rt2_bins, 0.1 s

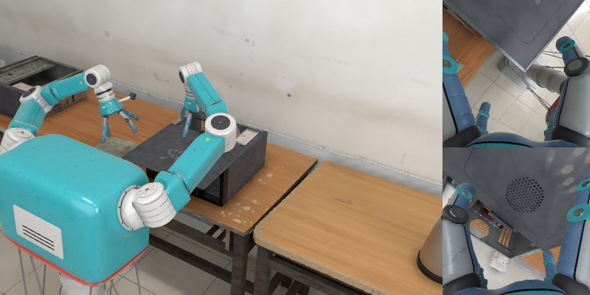R 575 -66 263, 23 0 -97, -2 100 0, 126, tips 0 -71 123, 94 0 111, 0 71 123, -93 0 111. L 386 143 241, 1 -41 -91, 0 -91 41, 125, tips 0 69 123, 96 0 108, 0 -69 123, -90 0 114. Camera -761 -968 1137, 73 44 -52, 53 -85 3

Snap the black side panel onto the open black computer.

0 114 128 126 129 129 128 0 128 128 128 128 128 128 128 128 128 128 128 128 128 150 130 132 126 129 4 128 128 128 128 128 128 128 128 128 128 128 128
